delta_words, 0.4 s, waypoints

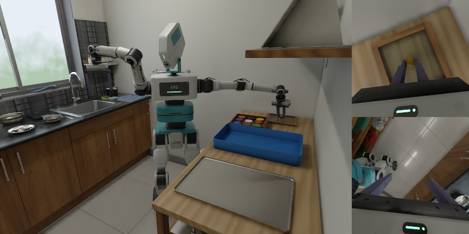R -527 255 1415, 0 100 0, -100 0 -2, 128. L 858 578 1637, 27 92 27, 71 -1 -70, 29. Base. Camera 614, -1 32 95, 100 3 0

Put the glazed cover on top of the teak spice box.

R right 0 L up 15 tipaway 0 close 10 B500500500
